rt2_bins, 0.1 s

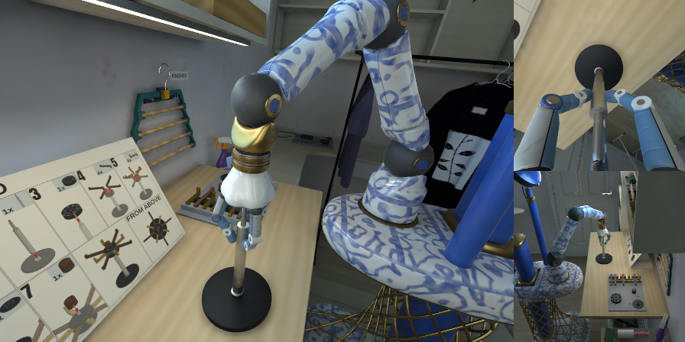R 382 341 1017, 1 -1 -100, -98 -19 -1, 17, tips 0 -19 146, 13 10 146, -11 7 143. Base. Camera 278 676 1316, 24 -88 -41, -95 -30 9

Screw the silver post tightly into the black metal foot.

0 128 128 128 129 128 90 252 128 127 128 129 129 129 126 129 129 128 128 128
